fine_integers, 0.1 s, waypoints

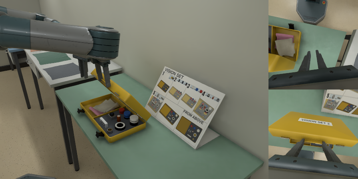R 577 -176 247, 11 0 -99, -3 -100 0, 80. L 587 126 167, 0 0 -100, -31 95 0, 24. Base. Camera 107 -1097 743, 52 72 -47, 81 -58 1
57656,-17648,24718,31341,-501,1791,8000,58749,12595,16678,4904,-30986,8,2385,0,0,0

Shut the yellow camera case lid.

55545,-17521,23215,31398,-509,1611,7595,58788,12667,16649,4906,-30987,26,2385,0,4,3
